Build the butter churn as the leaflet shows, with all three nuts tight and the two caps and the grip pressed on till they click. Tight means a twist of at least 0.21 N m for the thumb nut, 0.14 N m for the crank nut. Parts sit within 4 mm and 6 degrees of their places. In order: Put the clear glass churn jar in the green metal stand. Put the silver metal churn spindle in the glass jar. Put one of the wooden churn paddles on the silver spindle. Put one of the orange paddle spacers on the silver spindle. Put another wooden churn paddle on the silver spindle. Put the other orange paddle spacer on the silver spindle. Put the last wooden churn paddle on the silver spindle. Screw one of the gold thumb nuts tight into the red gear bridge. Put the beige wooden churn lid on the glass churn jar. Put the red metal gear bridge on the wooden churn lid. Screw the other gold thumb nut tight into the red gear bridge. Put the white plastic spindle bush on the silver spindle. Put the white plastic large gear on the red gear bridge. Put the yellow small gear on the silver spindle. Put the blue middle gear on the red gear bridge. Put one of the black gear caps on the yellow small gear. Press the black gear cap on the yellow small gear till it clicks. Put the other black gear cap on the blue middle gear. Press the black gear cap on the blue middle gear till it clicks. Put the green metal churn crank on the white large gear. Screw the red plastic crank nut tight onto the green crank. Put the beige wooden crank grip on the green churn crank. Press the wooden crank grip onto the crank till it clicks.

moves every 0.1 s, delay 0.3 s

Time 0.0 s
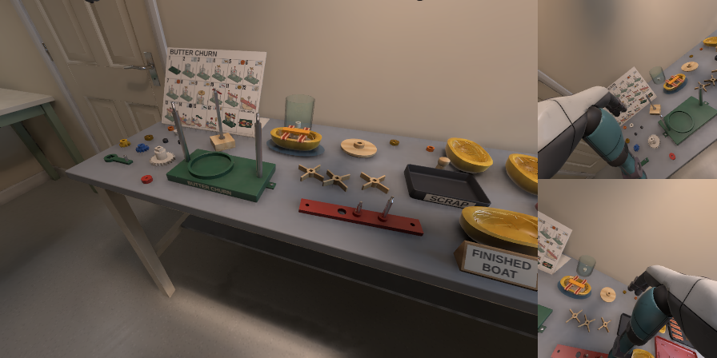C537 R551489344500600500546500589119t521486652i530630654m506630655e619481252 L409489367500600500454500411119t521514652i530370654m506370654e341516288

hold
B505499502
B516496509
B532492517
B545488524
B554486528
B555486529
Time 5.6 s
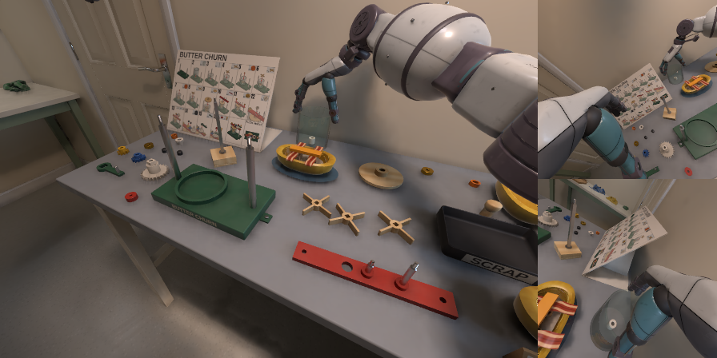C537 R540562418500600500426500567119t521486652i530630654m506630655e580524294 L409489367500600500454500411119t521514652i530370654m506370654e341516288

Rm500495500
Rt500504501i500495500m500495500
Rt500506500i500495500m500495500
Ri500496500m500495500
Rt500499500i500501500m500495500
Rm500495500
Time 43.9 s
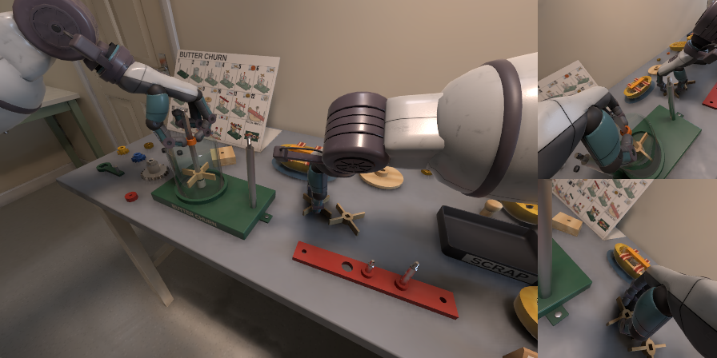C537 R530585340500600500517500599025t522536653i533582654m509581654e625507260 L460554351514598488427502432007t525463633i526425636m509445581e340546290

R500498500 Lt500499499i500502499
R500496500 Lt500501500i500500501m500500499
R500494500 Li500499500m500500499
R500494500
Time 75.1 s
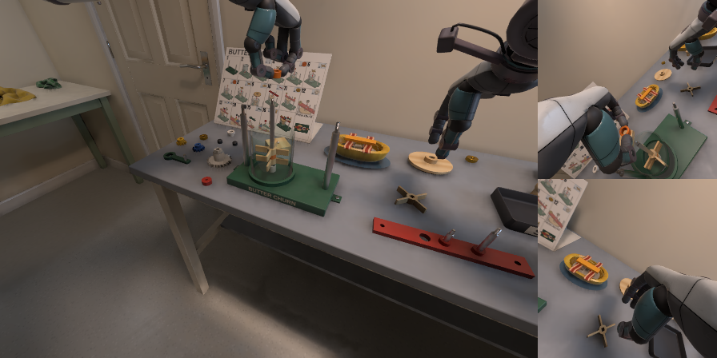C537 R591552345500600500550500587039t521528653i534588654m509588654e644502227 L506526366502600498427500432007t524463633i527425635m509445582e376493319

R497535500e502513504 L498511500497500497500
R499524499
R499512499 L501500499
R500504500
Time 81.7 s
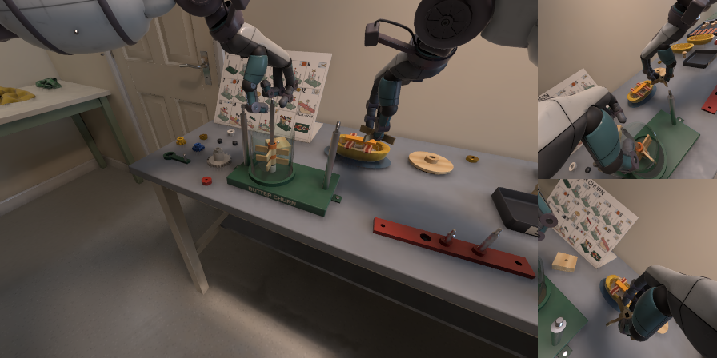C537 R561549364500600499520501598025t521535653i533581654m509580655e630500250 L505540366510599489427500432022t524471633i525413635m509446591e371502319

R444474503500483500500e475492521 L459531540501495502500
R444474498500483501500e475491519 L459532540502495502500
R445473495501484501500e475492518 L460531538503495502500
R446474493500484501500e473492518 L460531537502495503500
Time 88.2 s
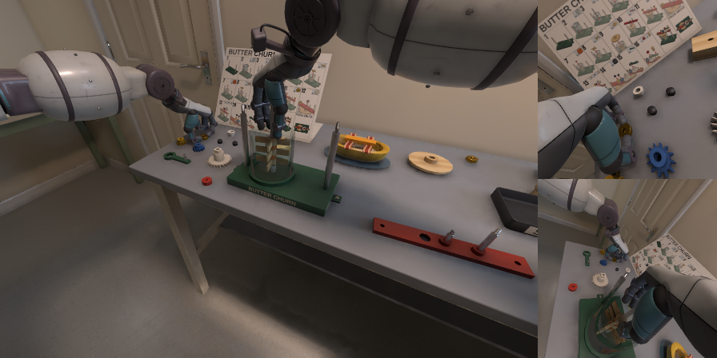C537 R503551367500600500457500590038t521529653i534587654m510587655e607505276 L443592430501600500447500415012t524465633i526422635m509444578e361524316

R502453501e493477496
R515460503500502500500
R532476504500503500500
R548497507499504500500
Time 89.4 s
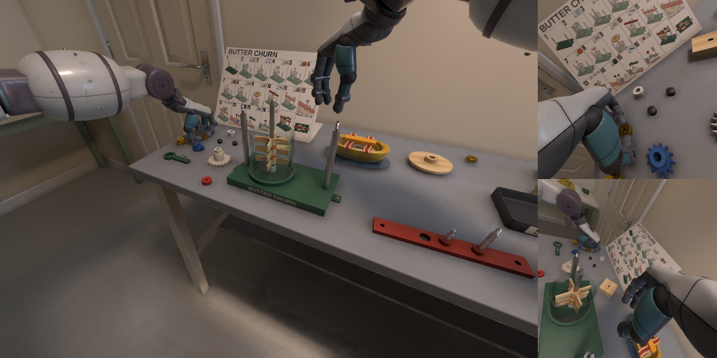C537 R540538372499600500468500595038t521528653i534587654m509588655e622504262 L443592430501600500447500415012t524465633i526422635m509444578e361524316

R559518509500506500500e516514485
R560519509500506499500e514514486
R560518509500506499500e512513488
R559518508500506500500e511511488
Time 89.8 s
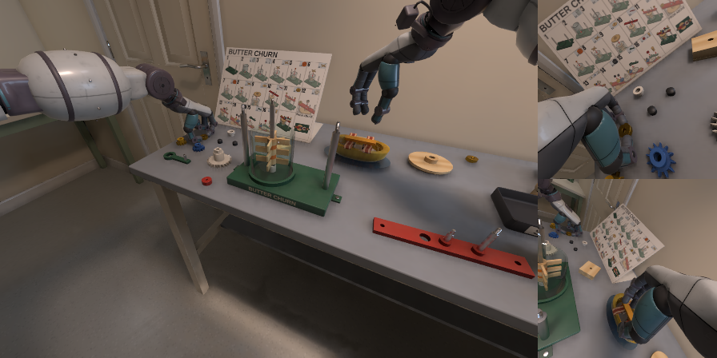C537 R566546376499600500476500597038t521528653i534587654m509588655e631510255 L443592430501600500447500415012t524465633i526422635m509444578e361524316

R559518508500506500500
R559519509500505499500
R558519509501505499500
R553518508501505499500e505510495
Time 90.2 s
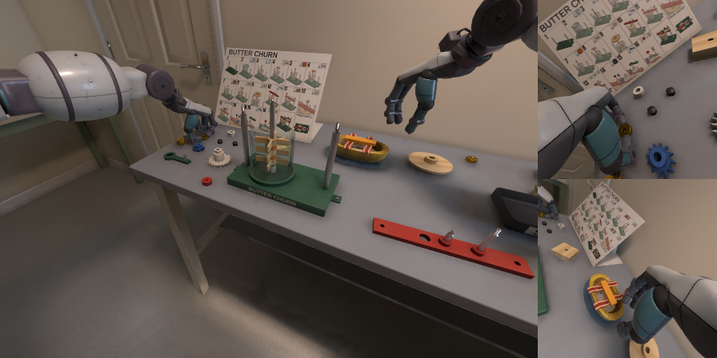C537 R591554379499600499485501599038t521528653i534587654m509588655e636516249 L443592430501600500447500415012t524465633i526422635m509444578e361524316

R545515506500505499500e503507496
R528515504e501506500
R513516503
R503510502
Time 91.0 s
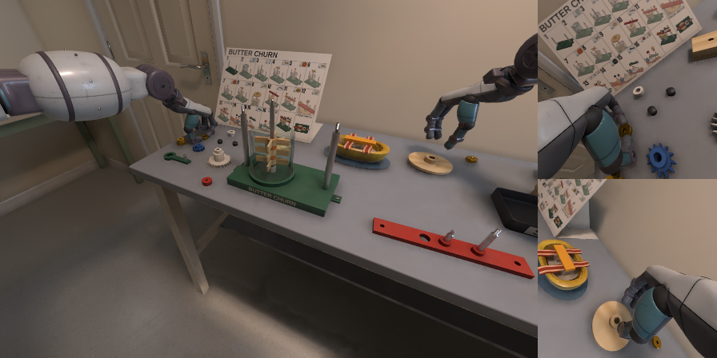C537 R624568384500600499495501600038t521528653i534587654m509588655e639525247 L443592430501600500447500415012t524465633i526422635m509444578e361524316

R500502500t501498500i500502500m500502499
R501510500t501496500i500504500m500504499
R501519500m500503500
R501527500t500498500
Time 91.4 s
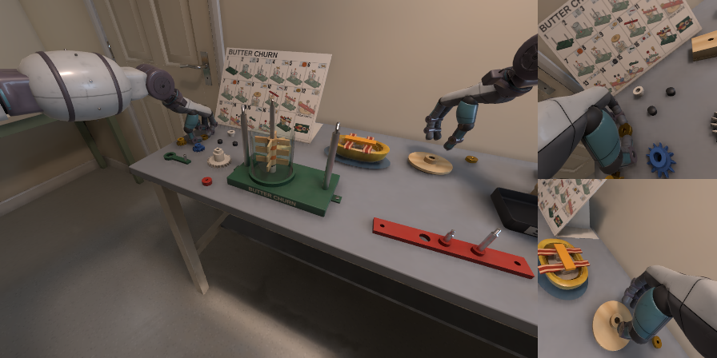C537 R624568384500600499495501600038t521528653i534587654m509588655e639525246 L443592430501600500447500415012t524465633i526422635m509444578e361524316

R501529500e502511498
R500525499
R500516500
R500508500
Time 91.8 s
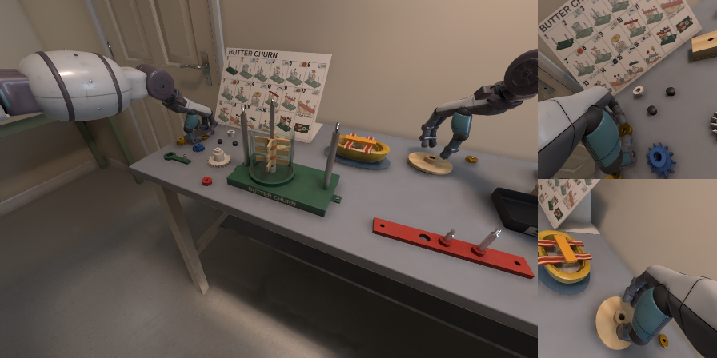C537 R624577384500600499495501600045t521525653i534591654m509591654e640529246 L443592430501600500447500415012t524465633i526422635m509444578e361524316

hold
hold
R500501500
R500502500
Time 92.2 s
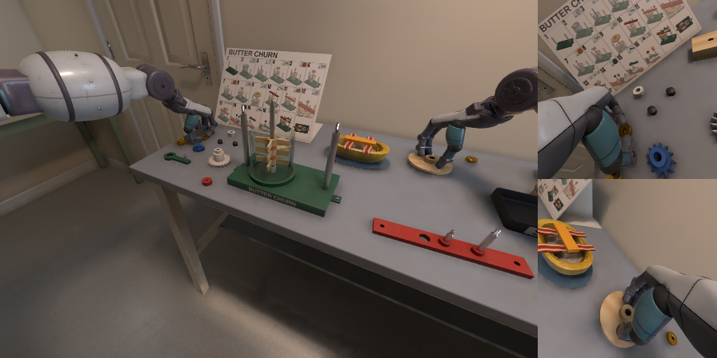C537 R624583383500600499495501600045t521525653i534591654m509591654e640532246 L443593430501600500447500415012t524465633i526422635m509444578e361524316

hold
Ri500501501
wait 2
Rt500504500i500497500m500497500
R500502501500501500500t500505500i500494500m500495500
Rm500495500
Rt500504500i500494500m500495500
R500502499t500503500i500494500m500495500
Rt500503500i500493500m500495500
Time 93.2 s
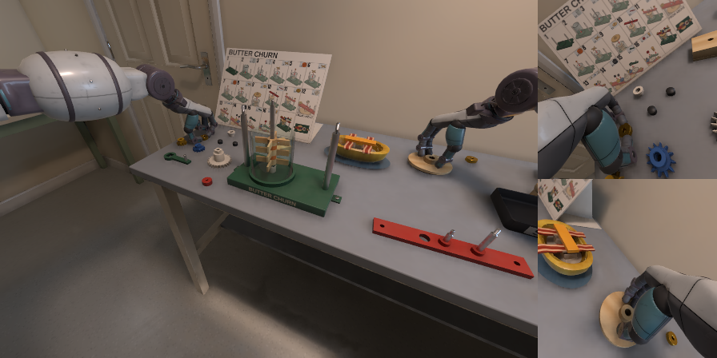C537 R624583384500600500495500600040t522528653i534589655m509588654e641532246 L443593430501600500447500415012t524465633i526422635m509444578e361524316

Rt500504500i500493500m500499500
Rt500504500i500493500m500501500
Rt500499500i500492499
Rt500502500i499496499m500498500
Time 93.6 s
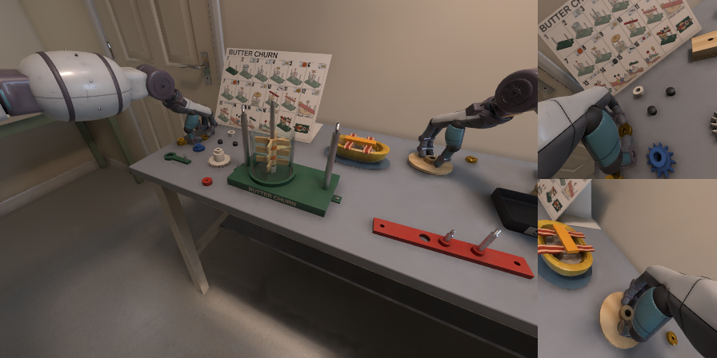C537 R624583384500600500496500600030t522532653i534582655m509583655e641532245 L443593430501600500447500415012t524465633i526422635m509444578e361524316

Rt500508498i499496498m500495498
Rt501515497i498495498m500493498
Rt501515496i499494498m500494498
Rt502515496i499493498m500494498
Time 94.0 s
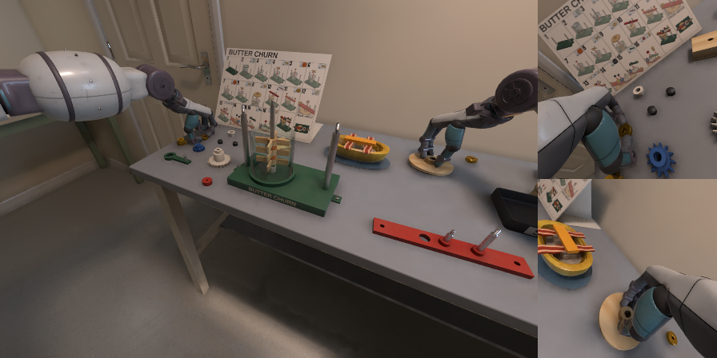C537 R624583384500600500495500600027t522532653i534576655m509583655e641532245 L443593430501600500447500415012t524465633i526422635m509444578e361524316

Ri499492498m499493498
hold
hold
R500490501
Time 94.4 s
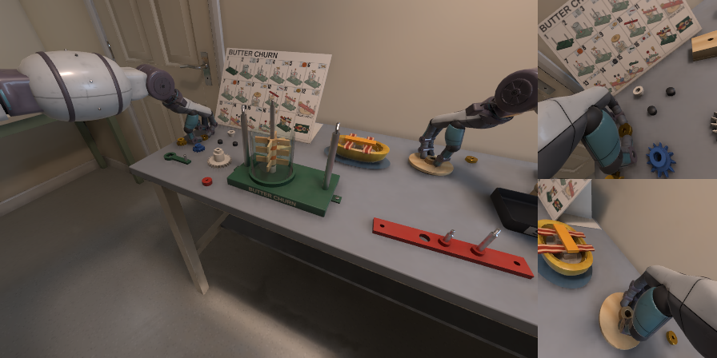C537 R624583383500600500495500600024t521535653i534577655m509581654e641532245 L443593430501600500447500415012t524465633i526422635m509444578e361524316

R498475500
R491457499500499500500e497477503
R481448497e496472503
R466448495500499500500e495472503
R452457493499498500500e494477503
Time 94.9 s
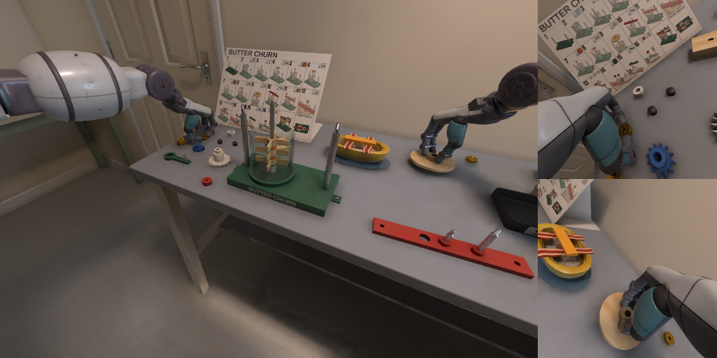C537 R624578383500600500495500600023t522535653i534576655m508580654e640530245 L443592430500600500447500415012t524465633i526422635m509444578e361524316

R443466492500497500500e493478505
R439473492
R437475491500498500500
R437476491499497500500e487482512
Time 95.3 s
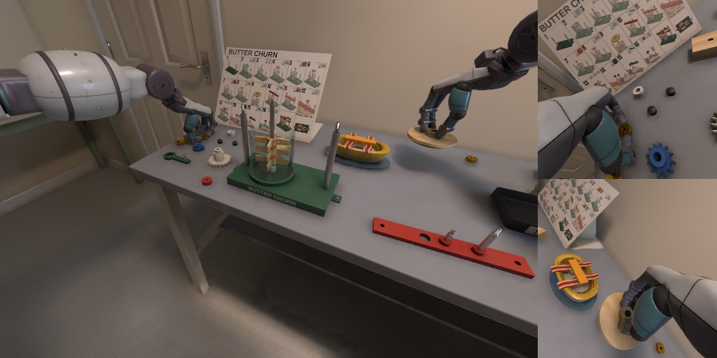C537 R610558381500600500493500600023t522535653i534576655m508580654e638519246 L443592430501600499447500415012t524465633i526422635m509444578e361524316

R437476491499497500500e485480513
R437476491500497501500e484479513
R437476490
R438476490499498500500
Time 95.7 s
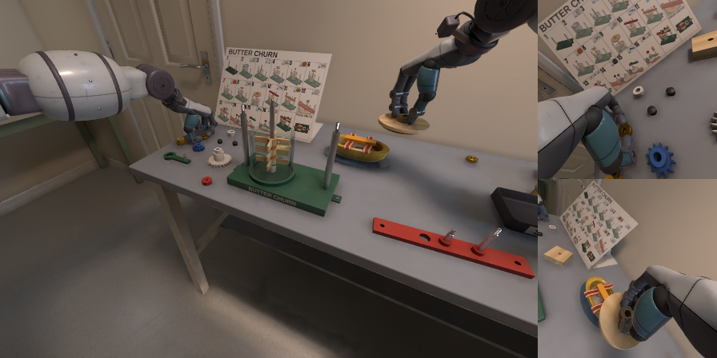C537 R584547378500600500490500599023t522535653i534576655m508580654e634511250 L443592430500600499447500415012t524465633i526422635m509444578e361524316

R437476491499497500500
R437476491500497501500t500513497m501494498e475480518
R437476491500497501500e472476517
R437476490500497500500e469476518
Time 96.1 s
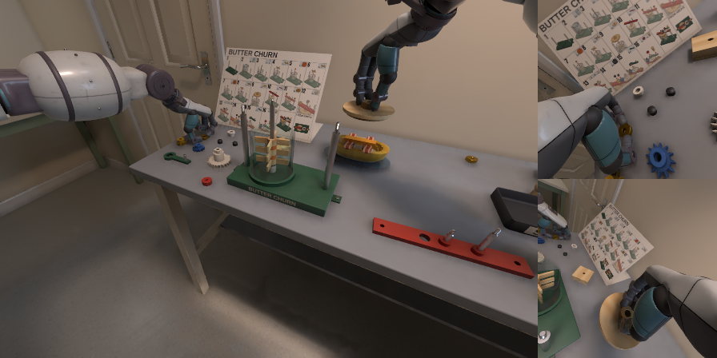C537 R558537374500600500487500599023t522535653i534576655m508580654e627503256 L443592430500600500447500415012t524465633i526422635m509444578e361524316

R437476491e467479519
R438477491500498500500e466480518
R442481491500497501500e467482516
R450487493e471485513
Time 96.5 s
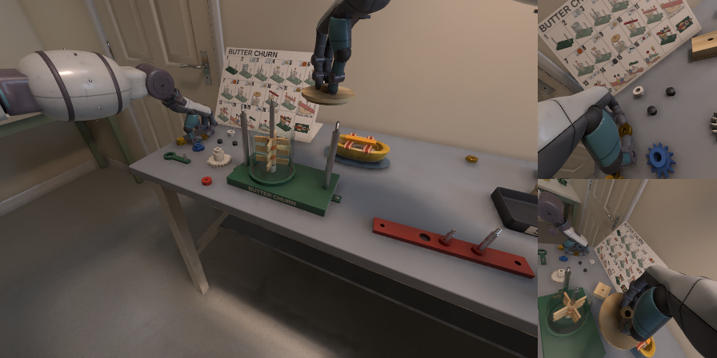C537 R531526370500600500482500598023t521535653i534576655m509580654e615493264 L443592430500600499447500415012t524465633i526422635m509444578e361524316

R470502496 Lt502494498i501506498
R488513498
R500513500
hold
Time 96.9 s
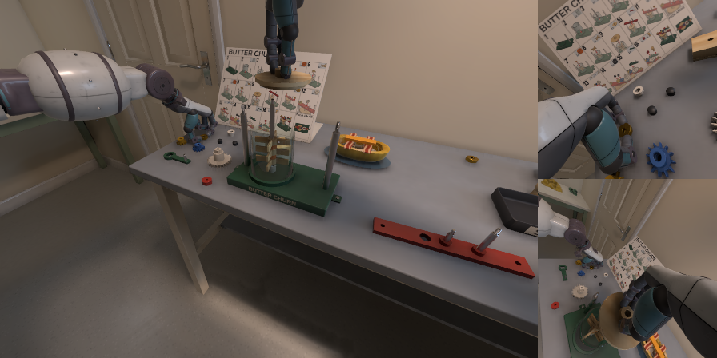C537 R506518366500600500479500598023t521535653i534576655m509580654e601485271 L443592430501600500447500415012t524465633i526422635m509444578e361524316

R500500500500499500500
hold
hold
R500506501
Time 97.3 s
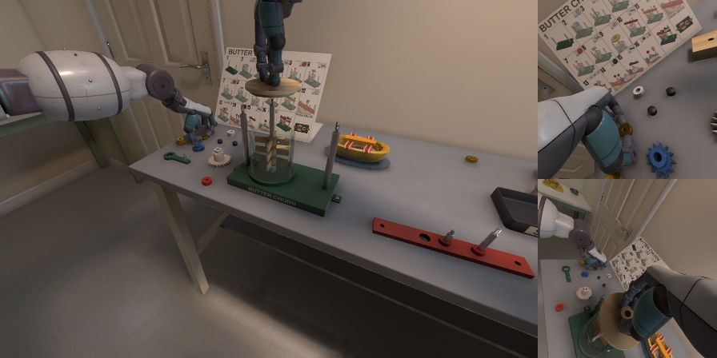C537 R503522366499600500479500598023t521535653i534576655m509580654e600487272 L443592430500600500447500415012t526465633i526422635m509444578e360524316

R501511501
R501513501t502514497
R500511501
R500511500
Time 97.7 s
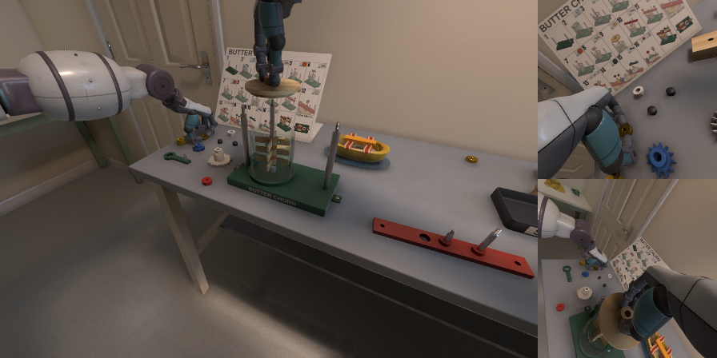C537 R503523366500600500478500598023t521535653i534576655m509580654e600487273 L443592430501600500447500415012t526465633i526422635m509444578e361524316

R500514500
R500521500e503506501
R500527501e506509500
R500528501e505512502
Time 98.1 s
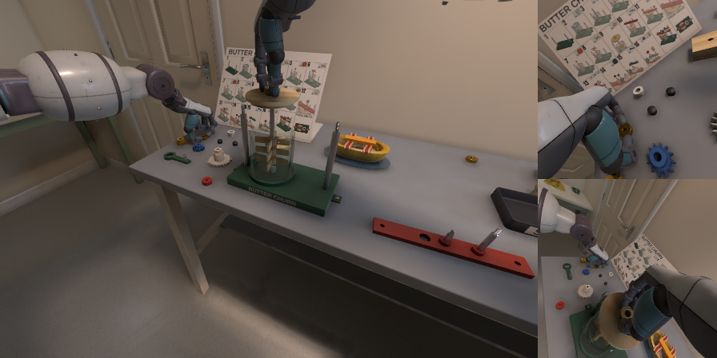C537 R503528366500600500478500598023t522535653i534576655m509580654e601490273 L443592430501600500447500415012t526465633i526422635m509444578e361524316

R500525500e505512502
R500520500e503509502
R500515500e503507501
R501508500e502503500
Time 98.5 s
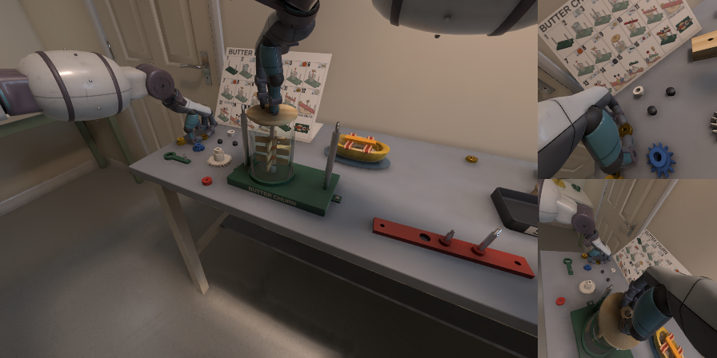C537 R503538366500600500478500598023t522535653i534576655m509580654e603494274 L443592430501600500447500415012t526465633i526422635m509444578e361524316

hold
R500499500
hold
hold
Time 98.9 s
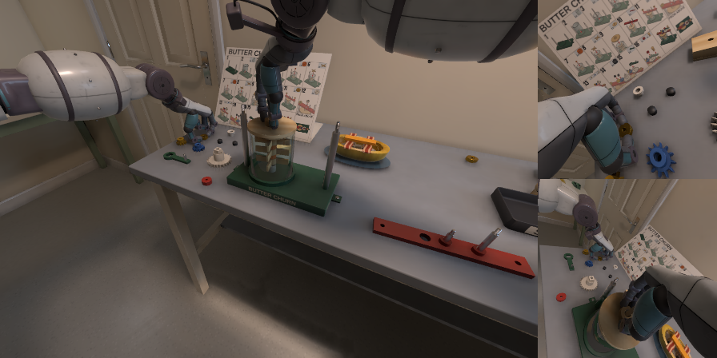C537 R503545366500600500478500598023t522535653i534576655m509580654e604497275 L443592430501600500447500415012t526465633i526422635m509444578e361524316

R500502500
R500505500
R500507501
R500506501
R500504500
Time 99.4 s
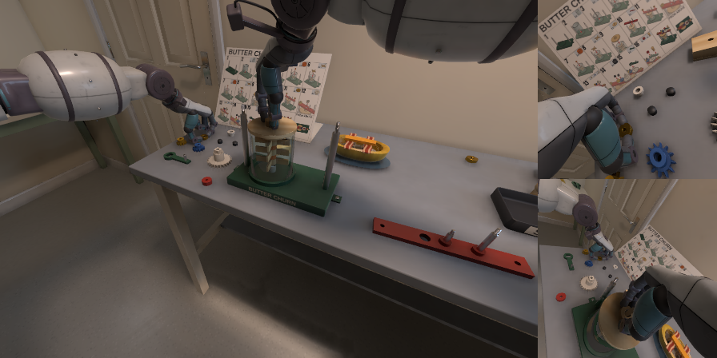C537 R503545366500600500478500598023t522535653i534576655m509580654e604497275 L443592430501600500447500415012t526465633i526422635m509444578e361524316

hold
hold
hold
Rt501507498i499496499m500497499
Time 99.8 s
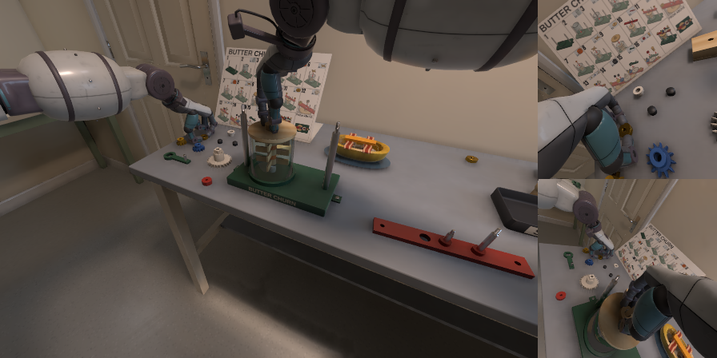C537 R503548366500600500478500598023t522535653i534576655m509580654e604498275 L443592430501600500447500415012t526465633i526422635m509444578e361524316

Rt499500500i500499500m500499500
Rt500499500i500501500m500501500
Lt499494498
Rt501500500i500501500m500501500
Rt500499500i500501500m500501500
Rt500496500i500506500m500505500
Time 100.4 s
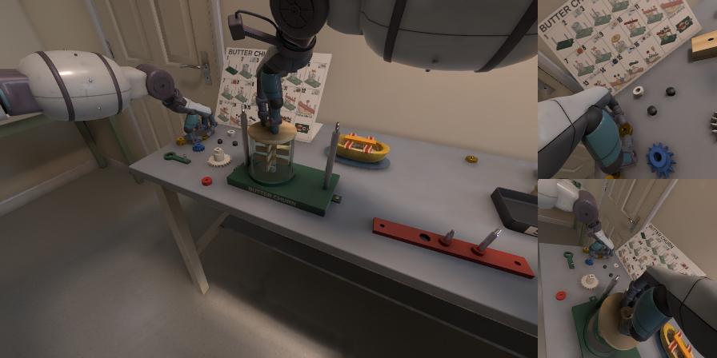C537 R503548366500600500478500598026t521533653i535577655m509581655e604498275 L443592430501600500447500415012t526465633i526422635m509444578e361524316

Rt500493499i500511499m500508499
Rt500496500i499509500m500505500
Rt500499500i499504500m500501500
R500494500t500502500
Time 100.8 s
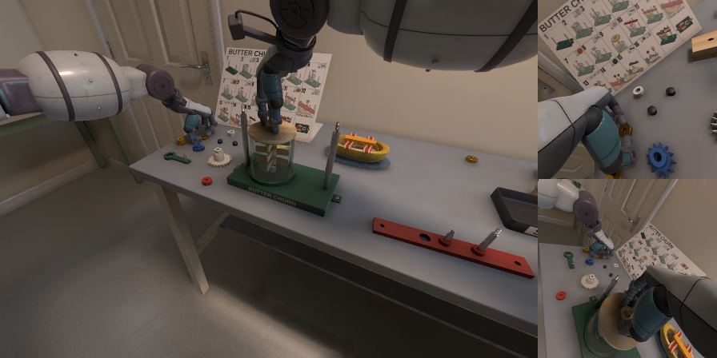C537 R503548366500600500478500598030t522531653i535580655m509583655e604498275 L443592430501600500447500415012t524465633i526422635m509444578e361524316

R500484500t500502500
R499469500e496485496
R499456500e493479495
R506452497e497477491
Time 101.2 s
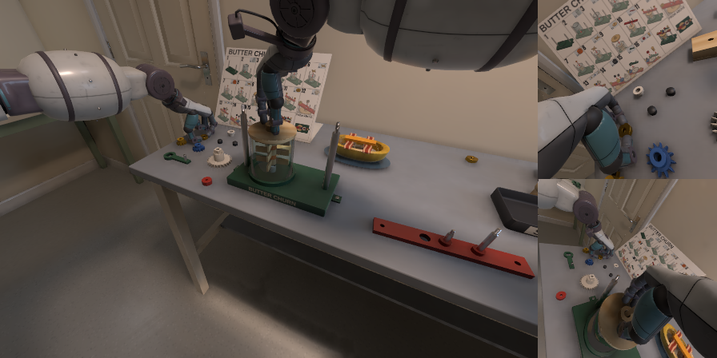C537 R503547366500600500478500598040t522528653i534588655m509588654e604498275 L443592430501600500447500415012t524465633i526422635m509444578e361524316

R516459490
R522470487
R520481488
R513490493
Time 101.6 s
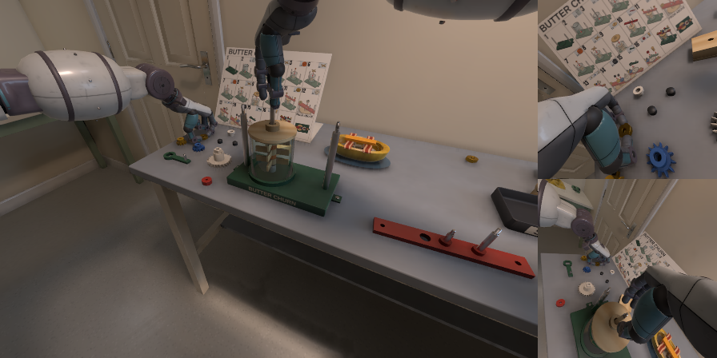C537 R504530366500600500478500598038t522529653i534588655m509587654e602490273 L443592429501600500447500415012t524465633i526422635m509444578e361524316

hold
R500500500500500500500
hold
hold
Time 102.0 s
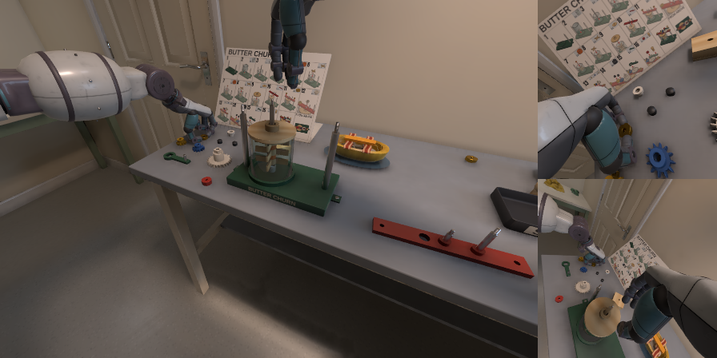C537 R512521361499600500478500598038t522529653i534588655m509587654e608488267 L443592430500600500447500415012t524465633i526422635m509444578e361524316

Rt500499500i500502500m500499500
Rt500490502i498512502m499490495
Rt499475502i494526502m498477475
Rt500468500i493530500m499470452
Rt500470497i491525497m500480451
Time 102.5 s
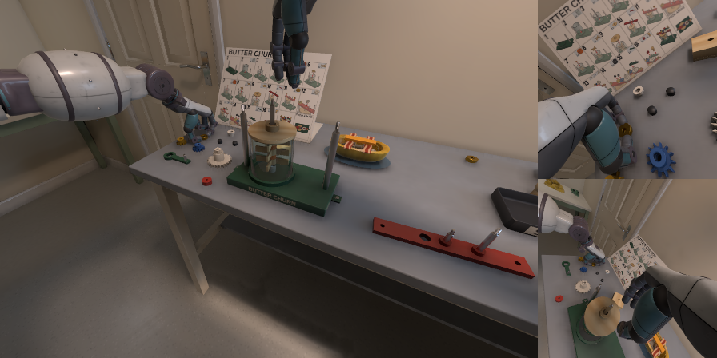C537 R512521361499600500478500598038t522529653i534588655m509587654e608488267 L443592430501600500447500415012t524465633i526422635m509444578e361524316

Rt500480497i493516496m501494472
Rm501498490
Rt500496499m501499494
hold
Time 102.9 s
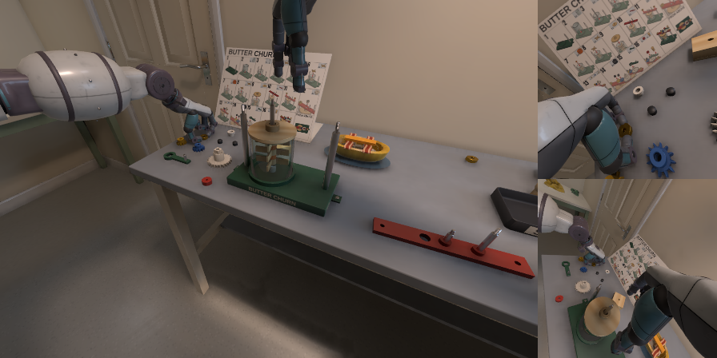C537 R512521361499600500478500598072t521496654i526621656m508555607e608488267 L443592430501600500447500415012t524465633i526422635m509444578e361524316

hold
hold
R504503498t500504501i499497501
R510506494t500507501i499493501
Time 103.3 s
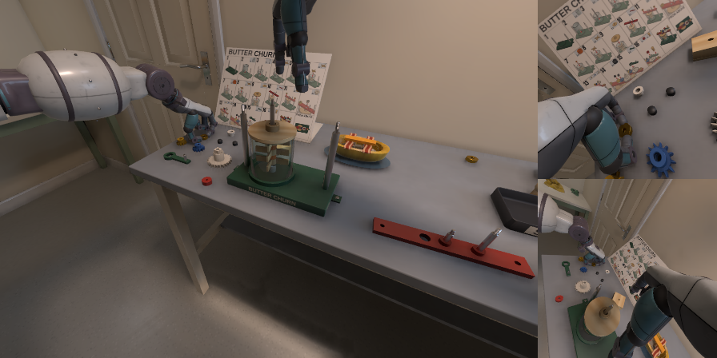C537 R512521361499600500478500598084t521486652i522628653m509554594e608488267 L443592430501600500447500415012t524465633i526422635m509444578e361524316

R516509490500501500500t500509501i500490501e515503489
R520510488t500510500i500490500e518502485
R525512485t500510500i500493499 Lt502494498
R529516482499501500500t500510500i500493499
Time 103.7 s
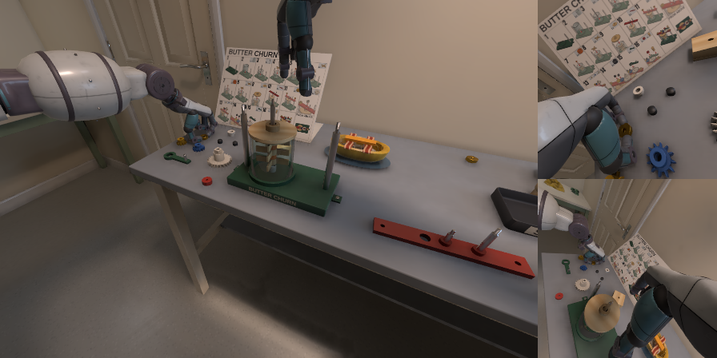C537 R514523359500600500479500598075t521492653i521621655m509554593e610489266 L443592430501600500447500415012t524465633i526422635m509444578e361524316

R531517481t500510500i500492500
R532517481500501500500t500511500i500490500e528512475
R532518480500501500500t500511500i500490500e527511473
R532518479499501500500t500511500i500489500e526511472
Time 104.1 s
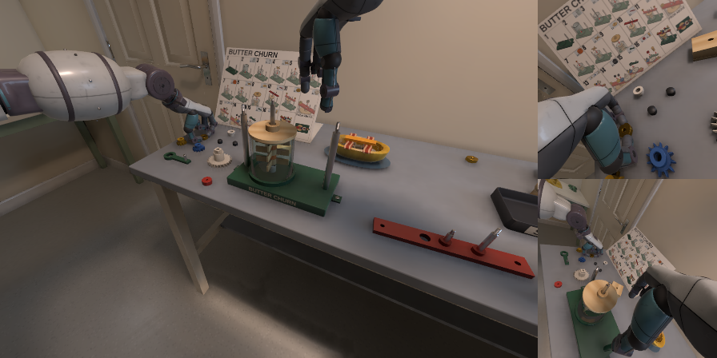C537 R525529352499600500480500598057t521504653i521610655m509554593e620492258 L443592430501600500447500415012t525465633i526422635m509444578e361524316

R532517480499501500500t500511500i501489500
R532517481t500510500i501489500
R532518480499502500500t500509500i501489500
R532518480t500509500i501489500e521513470
